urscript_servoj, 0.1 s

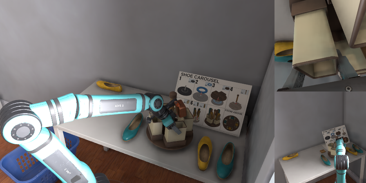R joints 47 -27 134 -21 39 33, 320 -356 138, 22 -57 -79, 93 36 0, 54. Camera -599 -334 925, 83 17 -53, 20 -98 0
servoj([0.8283, -0.4685, 2.3338, -0.3606, 0.6841, 0.5810])
rq_move(131)

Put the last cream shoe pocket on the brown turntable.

servoj([0.8339, -0.4688, 2.3354, -0.3483, 0.6779, 0.5722])
rq_move(96)
